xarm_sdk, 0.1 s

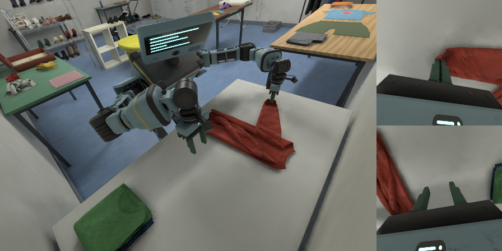R 574 -299 197, 13 0 -99, 0 -100 0, 49. L 597 331 30, 0 0 -100, 28 -96 0, 3. Base. Camera 863 -585 669, -55 49 -67, 73 67 -12
right.set_servo_cartesian([574.5, -298.7, 196.6, -179.9, -7.3, -0.2])
right.set_gripper_position(375)
left.set_servo_cartesian([597.5, 330.6, 30.1, 180.0, 0.0, 16.3])
left.set_gripper_position(21)
base.move(0.0, 0.0, 0.0)

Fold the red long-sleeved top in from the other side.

right.set_servo_cartesian([574.1, -298.8, 196.9, -179.9, -7.4, -0.2])
left.set_servo_cartesian([591.9, 317.4, 62.7, 180.0, 0.0, 13.3])
left.set_gripper_position(33)
base.move(-0.1, 0.0, 0.0)
